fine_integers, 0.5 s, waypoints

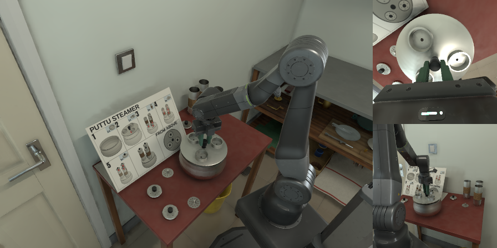R 408 143 150, 0 0 -100, -12 -99 0, 25. Base. Camera -190 590 916, 64 -38 -67, -47 -88 4
40847,14319,15019,31317,-1926,72,2480,0,0,0

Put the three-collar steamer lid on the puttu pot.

40859,14311,13573,31340,-1923,70,4382,2,-8,0
